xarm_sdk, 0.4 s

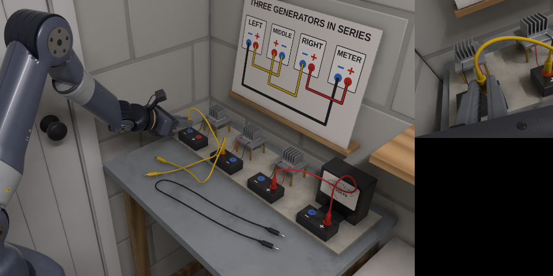R 674 -181 115, 74 -53 -40, -59 -81 0, 11. Camera -298 -570 760, 79 26 -56, 32 -95 0
arm.set_servo_cartesian([674.1, -180.9, 115.0, -179.4, -66.3, -36.4])
arm.set_gripper_position(82)

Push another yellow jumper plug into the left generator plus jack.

arm.set_servo_cartesian([703.1, -202.1, 86.1, -179.2, -67.1, -36.6])
arm.set_gripper_position(4)
